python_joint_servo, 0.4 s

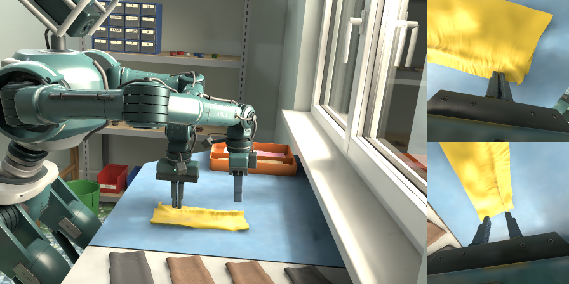R joints 98 23 -107 81 97 -76 -122, 533 -94 816, 6 1 -100, 3 100 1, 33. L joints 89 7 -104 99 86 -76 2, 368 -46 755, 1 0 -100, -100 1 -1, 4. Torso joints 270. Base. Camera 512 -1102 1242, -5 96 -28, 100 7 6
right.servo_j([1.716, 0.394, -1.860, 1.415, 1.696, -1.322, -2.121])
right.gripper.move(0.033)
left.servo_j([1.552, 0.115, -1.813, 1.725, 1.503, -1.333, 0.044])
left.gripper.move(0.004)
torso.move(0.270)
base.move(0.000, 0.000, 0.000)

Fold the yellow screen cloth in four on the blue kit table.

left.servo_j([1.563, 0.118, -1.802, 1.750, 1.510, -1.345, 0.063])
left.gripper.move(0.033)
